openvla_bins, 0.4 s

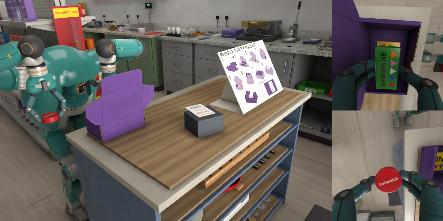R -407 17 877, 4 91 40, 74 -30 60, 51, tips 0 -34 145, 12 34 146, -12 35 146. L -217 -20 1045, 5 91 40, -67 -27 69, 44, tips 0 29 145, 12 -32 146, -12 -31 147. Base. Camera 513, -5 -91 -41

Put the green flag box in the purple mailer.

128 128 128 128 128 128 72 128 128 128 128 128 128 128 128 128 126 151 141 128 130 127 60 128 128 128 128 128 128 128 128 128 128 128 128
